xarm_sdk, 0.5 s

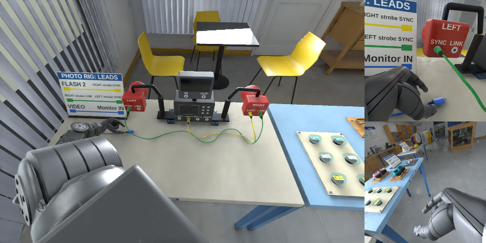R 360 -362 181, 57 53 -63, 56 -81 -17, 16, tips 12 20 105, 13 60 105, 5 37 62, -8 33 56, -18 33 49. L 267 630 39, 55 -46 -69, -64 -77 0, 17, tips 12 -19 104, 13 -60 105, 6 -37 63, -8 -34 56, -18 -33 50. Base. Head 44 49. Camera 105 55 687, 47 46 -75, 69 -72 0
right.set_servo_cartesian([359.7, -361.9, 181.0, -164.7, -49.2, 23.3])
right.set_gripper_position(166)
right.move_thumb(12.1, 19.9, 104.8)
right.move_index(12.6, 59.8, 105.3)
right.move_middle(5.1, 36.8, 61.9)
right.move_ring(-8.4, 33.5, 55.9)
right.move_little(-17.8, 33.3, 49.5)
left.set_servo_cartesian([266.5, 629.9, 39.3, 179.9, -46.1, -39.7])
left.set_gripper_position(177)
left.move_thumb(12.2, -18.7, 104.4)
left.move_index(12.5, -59.6, 105.0)
left.move_middle(5.5, -36.6, 62.7)
left.move_ring(-8.3, -34.0, 55.6)
left.move_little(-17.9, -32.9, 50.3)
base.move(0.0, 0.0, 0.0)
head.move(44.0, 48.9)

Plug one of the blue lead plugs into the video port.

right.set_servo_cartesian([360.4, -361.8, 180.8, -164.6, -49.2, 23.1])
right.set_gripper_position(161)
right.move_thumb(12.2, 20.0, 104.8)
right.move_index(12.5, 59.4, 105.3)
right.move_middle(5.1, 37.0, 62.0)
right.move_ring(-8.5, 33.9, 55.6)
right.move_little(-18.4, 33.3, 48.8)
left.set_servo_cartesian([285.8, 615.7, 9.5, 179.8, -46.1, -41.7])
left.set_gripper_position(173)
left.move_thumb(12.3, -18.6, 104.4)
left.move_index(12.4, -59.7, 105.0)
left.move_middle(5.5, -36.5, 62.8)
left.move_ring(-8.3, -34.0, 55.7)
left.move_little(-17.7, -32.9, 50.3)
base.move(-0.1, 0.1, 0.0)
